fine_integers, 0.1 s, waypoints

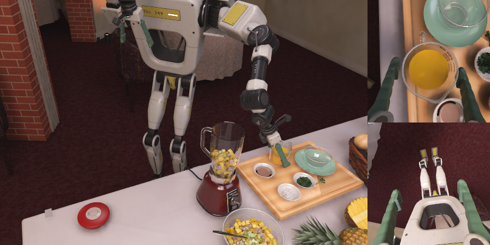R 406 8 441, -30 0 -95, 0 -100 -1, 124. L 479 715 66, -25 40 -88, 84 54 0, 124. Camera 1600 645 922, -78 -26 -56, -34 94 3
40576,850,44072,-31005,-20,4747,12400,47889,71508,6582,-12950,-23563,-3275,12400

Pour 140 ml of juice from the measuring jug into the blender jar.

40626,871,44119,-30978,-15,4912,12400,47644,71879,5828,-12971,-23580,-3308,12400
